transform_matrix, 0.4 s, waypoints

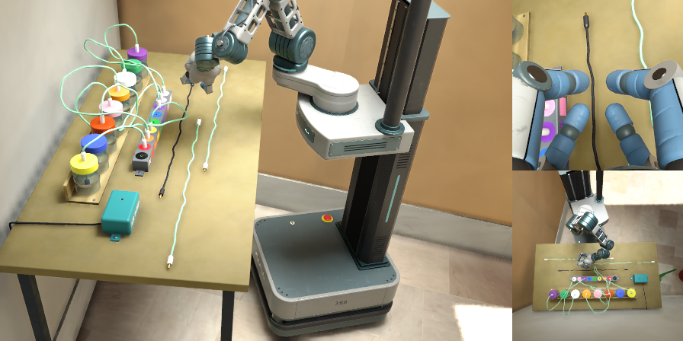R 463 -170 154, -5 -72 -69, -30 67 -68, 30, tips 0 -24 158, 25 0 157, 0 25 158, -25 0 157. Base. Camera 734 1453 1049, -23 -76 -61, -97 24 6
matrix: -0.953 -0.300 -0.049 0.463 -0.175 0.672 -0.720 -0.170 0.249 -0.677 -0.692 0.154; gripper: 0.030; thumb: 0.000 -0.024 0.158; index: 0.025 0.000 0.157; middle: 0.000 0.025 0.158; ring: -0.025 0.000 0.157
base: 0.000 0.000 0.000

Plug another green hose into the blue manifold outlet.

matrix: -0.797 -0.565 -0.214 0.480 -0.215 0.596 -0.774 -0.114 0.565 -0.571 -0.596 0.105; gripper: 0.031; index: 0.025 0.000 0.158; ring: -0.025 0.000 0.158
base: 0.000 0.000 -0.001
